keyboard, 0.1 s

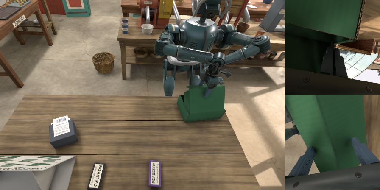R 394 639 655, 0 100 3, 10 3 -99, 78. L 517 719 677, 16 45 -88, 98 1 19, 2. Base. Camera 828, 3 73 68, 100 -5 0

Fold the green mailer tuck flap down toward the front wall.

R> x2 L> x1
